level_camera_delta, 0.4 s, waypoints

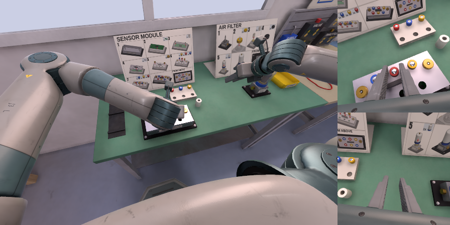R 312 391 497, -10 79 60, 99 1 16, 28. L -11 455 353, 1 77 64, 100 0 -1, 28. Camera 1373, 0 80 60, 100 0 0

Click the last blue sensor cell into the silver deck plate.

R500500500500500500500 L502478505500501501500
